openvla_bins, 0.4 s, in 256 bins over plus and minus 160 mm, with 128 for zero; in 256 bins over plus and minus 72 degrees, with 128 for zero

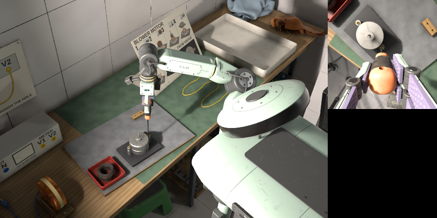R -65 -14 1518, -5 70 71, 6 -71 70, 31. Base. Camera 2148, 0 -72 -70

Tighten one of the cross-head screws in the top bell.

127 128 128 128 191 190 0 128 128 128
